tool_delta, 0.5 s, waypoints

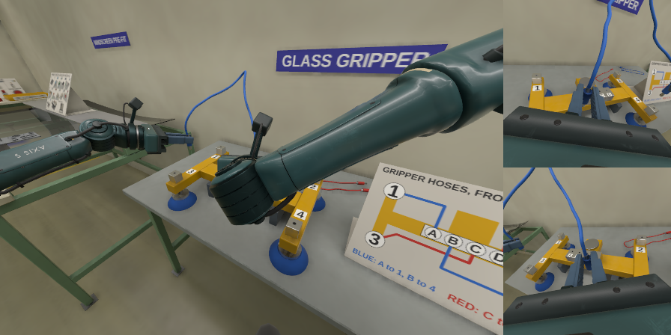R 4 197 352, 7 32 94, 100 1 -8, 15. L -200 200 498, 79 26 56, 58 1 -82, 15. Base. Camera 506, 0 52 85, 100 0 0

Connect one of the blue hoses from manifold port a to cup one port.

R500500500500500500486 L500500500500500500486 B525587438
